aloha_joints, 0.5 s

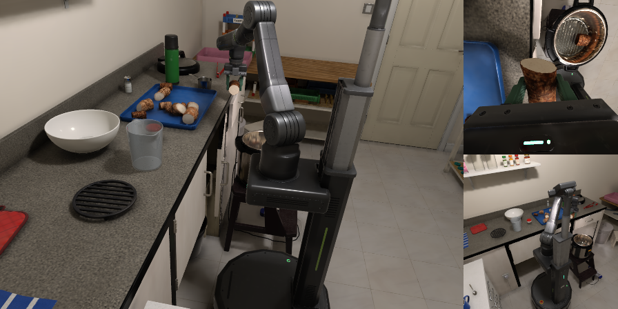R joints 60 45 65 0 70 24, 296 -545 1054, 0 0 -100, -100 -10 0, 54. Torso joints 530. Base. Camera 154 1137 1640, 7 -86 -50, -99 -11 6
[1.053, 0.783, 1.142, 0.004, 1.215, 0.418, 0.49, 0.530, 0.000, 0.000, 0.000]

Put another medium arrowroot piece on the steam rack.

[1.197, 0.894, 1.332, 0.006, 0.918, 0.382, 0.47, 0.530, 0.000, 0.000, 0.000]
